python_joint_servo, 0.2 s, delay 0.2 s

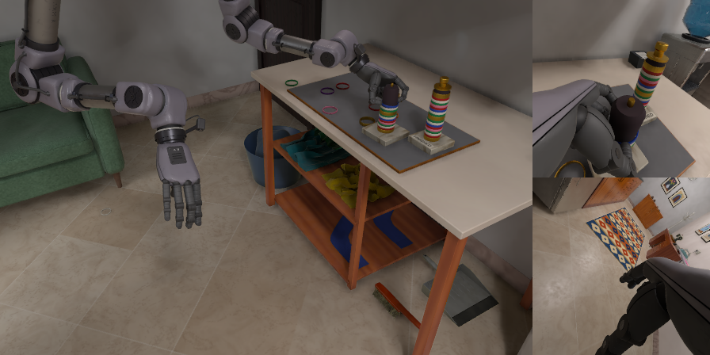R joints -28 12 126 158 72 -147, 299 -288 765, -8 -23 -97, 89 -46 3, 96, tips 15 -12 123, 26 105 124, 5 106 125, -16 106 122, -40 102 103. L joints -4 14 91 9 -35 68, 524 352 774, 48 -50 -73, -66 -75 8, 27, tips 15 -18 109, 23 -75 109, 5 -44 67, -12 -42 60, -27 -39 55. Torso joints 468. Base. Camera 855 -779 1363, -45 66 -59, 84 54 -4
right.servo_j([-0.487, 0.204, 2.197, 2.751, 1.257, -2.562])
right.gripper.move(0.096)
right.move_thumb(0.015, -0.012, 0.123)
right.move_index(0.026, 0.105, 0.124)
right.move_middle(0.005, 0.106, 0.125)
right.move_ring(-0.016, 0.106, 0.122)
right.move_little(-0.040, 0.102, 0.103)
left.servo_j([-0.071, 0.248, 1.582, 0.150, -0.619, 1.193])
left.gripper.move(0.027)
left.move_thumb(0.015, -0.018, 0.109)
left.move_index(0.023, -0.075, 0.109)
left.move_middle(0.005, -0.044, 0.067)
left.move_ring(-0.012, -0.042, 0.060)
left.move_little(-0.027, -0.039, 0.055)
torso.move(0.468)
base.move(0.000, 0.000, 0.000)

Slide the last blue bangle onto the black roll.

left.servo_j([-0.071, 0.247, 1.582, 0.149, -0.619, 1.193])
left.gripper.move(0.012)
left.move_thumb(0.015, -0.021, 0.108)
left.move_index(0.023, -0.073, 0.109)
left.move_middle(0.005, -0.044, 0.068)
left.move_little(-0.027, -0.039, 0.054)
